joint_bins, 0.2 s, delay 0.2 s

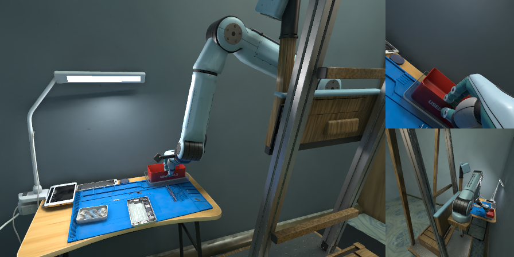R joints -86 62 -1 107 91 -57 -15, 478 463 58, 37 -1 -93, 93 5 36, 0, tips 16 40 124, 24 53 126, 6 52 125, -10 43 56, -22 41 51. Torso joints 448. Camera -378 722 451, 90 -38 -23, -39 -92 1

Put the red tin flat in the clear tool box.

129 129 128 128 126 129 130 0 128 128 128 128 128 128 128 128 128 128 128 128 128 128 128 128
